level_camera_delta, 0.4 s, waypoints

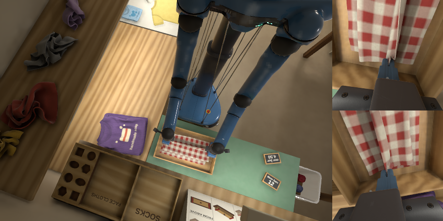R 7 1312 150, -2 100 -4, -29 -5 -96, 2. L 306 1342 68, -1 100 -4, 28 5 96, 2. Base. Camera 1398, 0 96 27, 100 0 0

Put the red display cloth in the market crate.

R505520522507500497502 L504510512508500497498 B500500500
